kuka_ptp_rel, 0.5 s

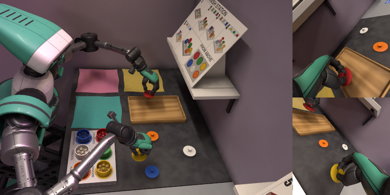R joints 82 77 -62 128 -108 66 -149, 492 -217 896, 0 0 -100, 93 37 0, 9, tips 15 35 124, 24 58 125, 7 59 125, -10 43 56, -22 42 51. L joints 93 56 -71 108 66 -70 35, 585 172 905, 1 2 -100, -95 31 0, 8, tips 15 -33 124, 24 -54 125, 7 -59 125, -10 -43 56, -22 -42 51. Torso joints 157. Base. Camera 373 -819 1694, 15 76 -64, 99 -12 10

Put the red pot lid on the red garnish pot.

R: PTP_REL {A1 0.06, A2 1.02, A3 0.25, A4 1.12, A5 0.23, A6 -0.23, A7 0.31}
R: GRIP(0.0)
L: PTP_REL {A1 0.17, A2 0.61, A3 0.19, A4 1.30, A5 -0.10, A6 -0.33, A7 0.64}
L: GRIP(0.0)
SET_base({forward -33.5, left -4.4, turn_left 0.00})
